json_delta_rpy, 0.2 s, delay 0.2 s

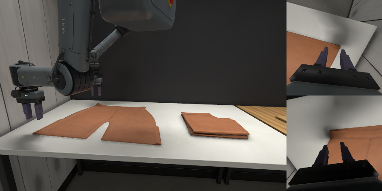R 511 -264 103, 0 0 -100, -91 -42 0, 40. L 458 190 103, 0 0 -100, 91 42 0, 40. Base. Camera -271 529 380, 42 -87 -26, -90 -44 2

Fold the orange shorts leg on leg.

{"base": {"forward": 6.4, "left": 1.2, "turn_left": -0.4}}
